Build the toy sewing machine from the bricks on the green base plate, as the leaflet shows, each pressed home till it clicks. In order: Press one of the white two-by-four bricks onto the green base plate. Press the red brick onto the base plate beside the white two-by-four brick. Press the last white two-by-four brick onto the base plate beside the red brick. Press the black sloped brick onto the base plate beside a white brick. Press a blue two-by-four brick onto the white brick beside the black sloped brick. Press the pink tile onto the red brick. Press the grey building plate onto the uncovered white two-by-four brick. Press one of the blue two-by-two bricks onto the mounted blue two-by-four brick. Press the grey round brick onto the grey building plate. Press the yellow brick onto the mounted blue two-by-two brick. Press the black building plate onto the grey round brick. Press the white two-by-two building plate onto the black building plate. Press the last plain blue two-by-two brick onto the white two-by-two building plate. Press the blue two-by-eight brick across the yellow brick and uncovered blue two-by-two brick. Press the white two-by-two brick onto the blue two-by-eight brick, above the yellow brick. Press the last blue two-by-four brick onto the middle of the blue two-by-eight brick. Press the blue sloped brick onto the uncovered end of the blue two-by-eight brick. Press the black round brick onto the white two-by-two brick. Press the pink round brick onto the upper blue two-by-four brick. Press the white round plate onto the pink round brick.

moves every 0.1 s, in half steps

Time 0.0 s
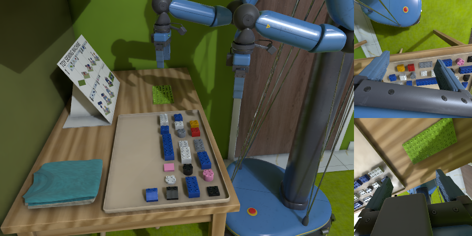C532 R483599522500600500523500597094e559553541 L547599449500600500477500403094e626555444

R500502500 L500502500
B502495500
B508483500
B515470500
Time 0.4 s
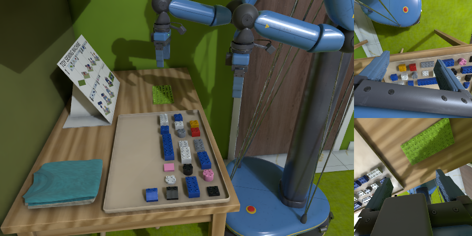C532 R482598525500600501523499597094e559553544 L547599453500600501477501403094e625555447

B519461500
B519462500
B514471500
B506487500
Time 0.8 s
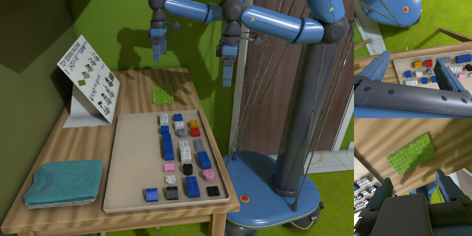C532 R477600545500600499523501597094e555553561 L542598473500600499477499403094e621555464

hold
hold
hold
hold
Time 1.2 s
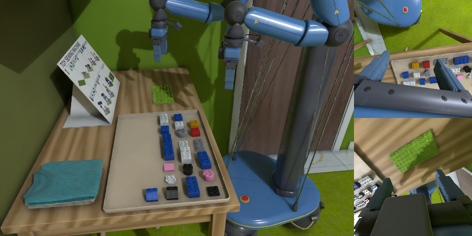C532 R479598539500600501523499597094e555553560 L543599467500600501477501403094e622555464

hold
hold
hold
hold
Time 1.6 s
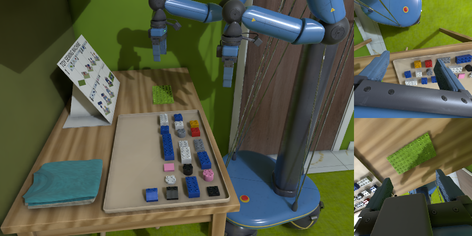C532 R478599543500600500523500597094e555553561 L542599471500600500477500403094e621555464

hold
B500500500
R499512502e498508499 L499512502e498510499
R499528506e498524499 L499526506e498524499
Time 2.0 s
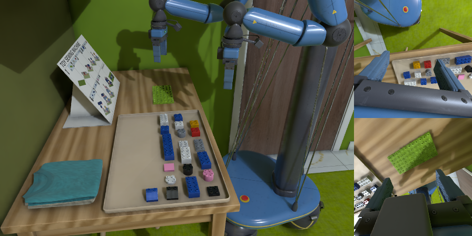C532 R478600542500600500523500597094e555554561 L543601469500600500477500403094e621555464

R500538504e500534500 L500534504e498536499
R500532500e498532499 L500532500e497534501
R499518497e498520499 L500522496e497522501
hold
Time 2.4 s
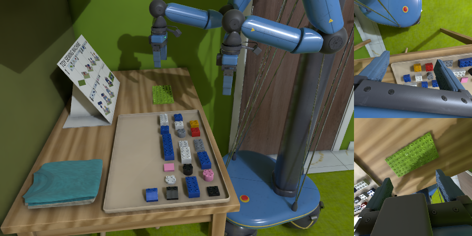C532 R478606542500600500523500597094e555560561 L543606470500600500477500403094e621562464

hold
hold
L501502503
R500504500
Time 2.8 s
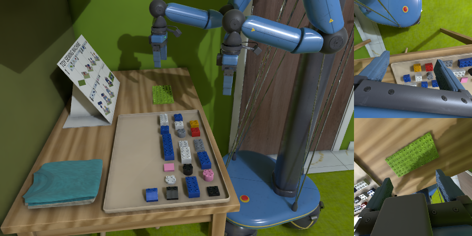C532 R478606542500600500523500597094e555560561 L543606470500600500477500403094e621562464

L498502499 B499500499
L495502496500498500500 B497500496
L493502495500496500500 B494500492
L492502494500496500500 B491500488
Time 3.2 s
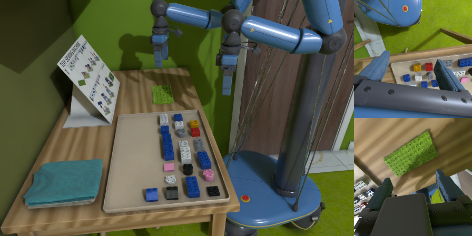C532 R480606544500600500525500597094e557560561 L542606470500600500477500403094e621562465

L491502492500494500500 B488500485
L489502491500492500500 B487501483
L487502490500492500500 B486501483
L485502489500494500500 B486501482
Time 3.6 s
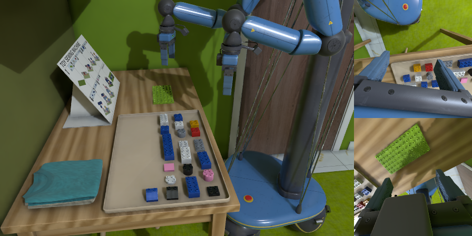C532 R488606549500600500529500596094e564560562 L543606470500600500478500403094e621564465

L485502489500494500500 B487500483
L486502492500494500500 B488500484
L489504495500494500500 B490500487
L493504497 B492500490
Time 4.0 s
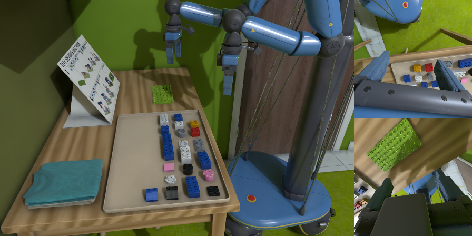C532 R494606553500600500534500594094e572560563 L543606470500600500477500403094e621566466

L494502498 B496500494
hold
hold
hold
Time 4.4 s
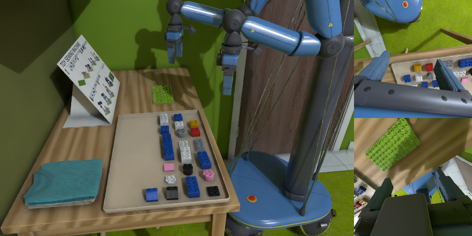C532 R495606553500600500534500594094e573560563 L543606470500600500477500403094e620566466

L500502500
hold
hold
hold
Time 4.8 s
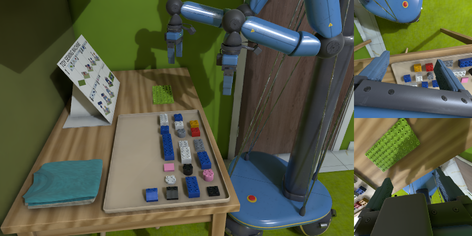C532 R495606554500600500534500594094e573560563 L543606470500600500477500403094e620566466

hold
hold
B501500501
B506500509
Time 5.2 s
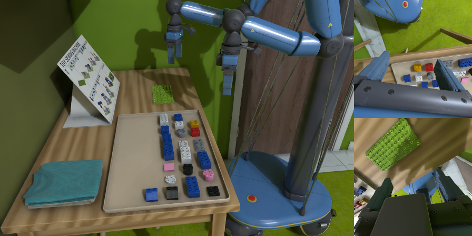C532 R494606553500600500534500594094e573560563 L543606470500600500477500403094e620566466

B515500521
B523501532
B527501536
B524501532
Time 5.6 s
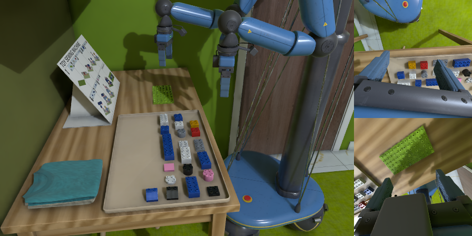C532 R482606544500600500525500597094e561560561 L537606466500600500486500401094e616566469

B516501522
hold
hold
hold
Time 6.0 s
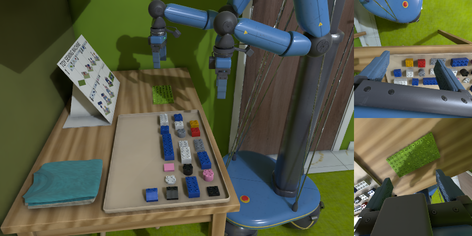C532 R478606541500600500523500597094e555560560 L536606464500600500489500401094e614566470

hold
hold
hold
hold
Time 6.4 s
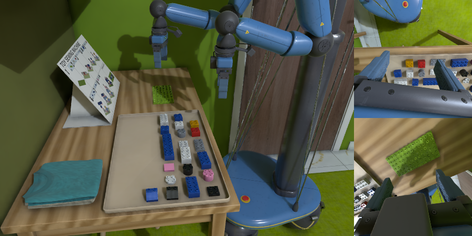C532 R478606541500600500523500597094e555560560 L536606464500600500489500401094e614566470

hold
hold
hold
R510502522500504500500 L488508503500500500460
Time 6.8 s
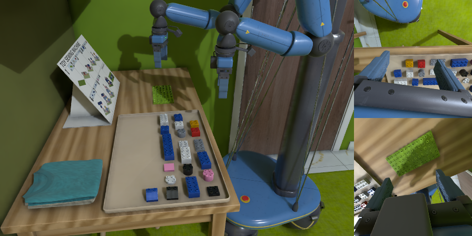C532 R479606541500600500523500597094e555560560 L536606464500600500489500401094e614566470

R518504545500508500500 L471516507500496500460
R525506557500512500500 L456522511500476500460
R532506562500514500500 L448526514500454500500
R540506568500516500500 L441530516500444500460
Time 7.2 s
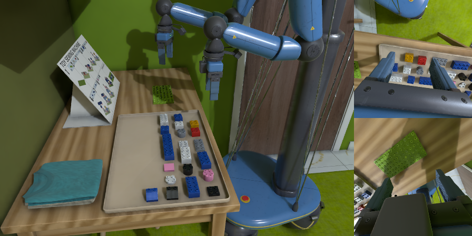C532 R485606554500600500532500595094e562564565 L526611467500600500512500401066e606569467

R546504570500516500500 L434532517500442500468
R551504572501516498500 L429532517500442500500
R556506572501518498500 L429534517499442502500
R558506571500520500500 L429534517499442502500
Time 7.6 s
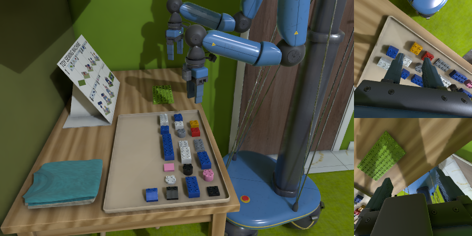C532 R497607570500600499544501590094e572569571 L511618470500600500554500416041e591573466

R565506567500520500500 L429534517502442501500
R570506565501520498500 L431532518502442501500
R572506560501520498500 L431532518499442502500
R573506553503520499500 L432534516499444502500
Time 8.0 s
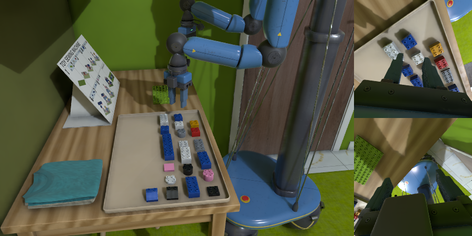C532 R512607584500600499558501582094e586572574 L495625474500600500585500447041e576574467

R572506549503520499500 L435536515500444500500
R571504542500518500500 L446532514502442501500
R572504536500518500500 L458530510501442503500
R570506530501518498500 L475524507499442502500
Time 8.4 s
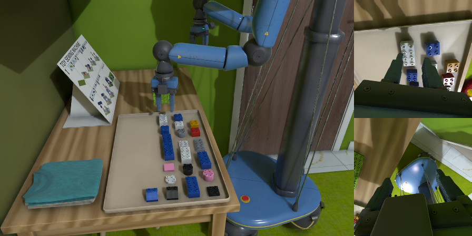C532 R528608593500600500569500573094e600574572 L484632477500600500599500488041e564573468

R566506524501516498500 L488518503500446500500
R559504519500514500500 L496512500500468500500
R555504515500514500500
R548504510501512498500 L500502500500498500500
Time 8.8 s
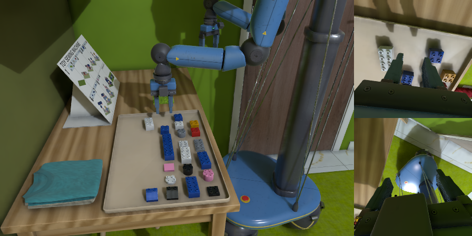C532 R540608597500600499576501564094e610573568 L483633477500600500600500508041e562572468

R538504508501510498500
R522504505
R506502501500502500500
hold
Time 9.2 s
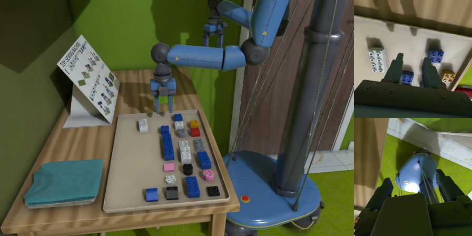C532 R544609598500600499579500562094e614573566 L483633477500600500600500508041e562572468

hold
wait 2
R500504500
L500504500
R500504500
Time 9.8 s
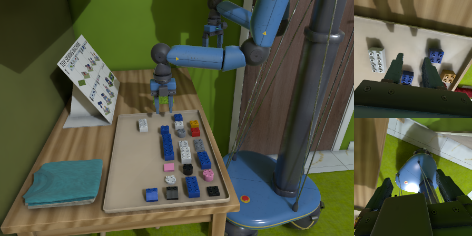C532 R544609598500600499579500562094e614573566 L483633477500600500600500508041e562572468

hold
hold
hold
L484500491
L467496481
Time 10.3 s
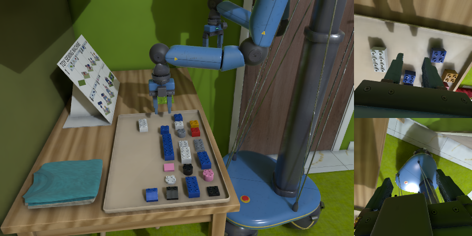C532 R544609598500600499579500562094e614573566 L481633476500600500600500508041e561572468

L445494472500496500500
L431494468500494500500
L431496468499492502500
L441500470499492502500
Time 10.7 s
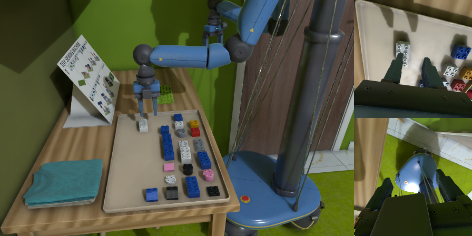C532 R544609598500600499579500562094e614573566 L467632469500600500599500513041e548569468

L459506478500492500500
L477512488500492500500
L491510496
hold
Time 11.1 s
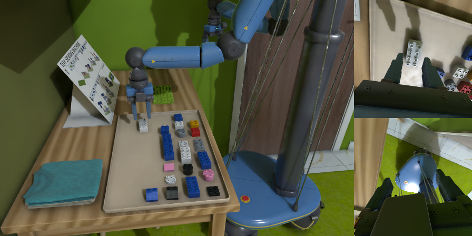C532 R544609598500600499579500562094e614573566 L462633466500600500599500517041e542567467

hold
L500516500
L500532500
L500538500
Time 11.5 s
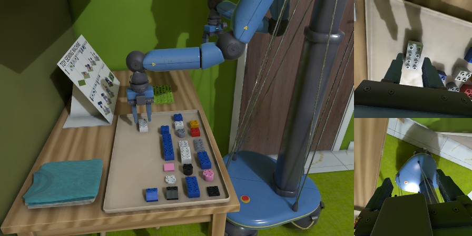C532 R544609598500600499579500562094e614573566 L463637466500600500599500517041e541566467

L499536502
L499530502
L500520500
L501512498
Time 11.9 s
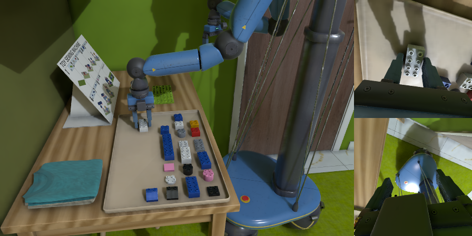C532 R544609598500600499579500562094e614573566 L462643466500600500599500517041e540566467

hold
L500502500
L500502500500500500460
hold
hold
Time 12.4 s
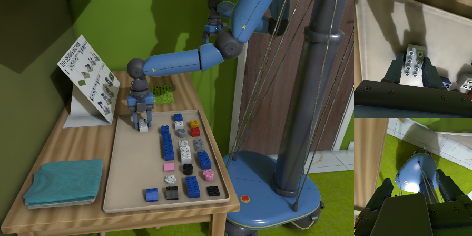C532 R544609598500600499579500562094e614573566 L462643466500600500599500517039e540566467

hold
hold
hold
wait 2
L500484500
